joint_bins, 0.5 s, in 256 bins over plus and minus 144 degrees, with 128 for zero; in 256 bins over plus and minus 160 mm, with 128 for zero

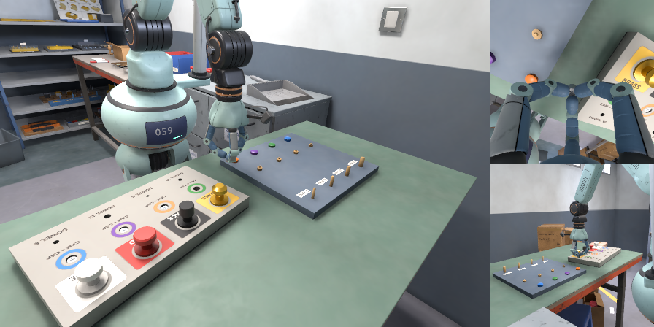R joints -2 28 118 0 26 82, 413 20 68, 1 1 -100, 19 -98 0, 9, tips 0 -13 133, 11 6 133, -10 6 133. Torso joints 282. Base. Camera 922 -316 383, -70 53 -47, 59 81 4

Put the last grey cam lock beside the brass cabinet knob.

138 133 122 131 129 115 0 128 128 128 128 128 128 128 128 128 128 128 128 128
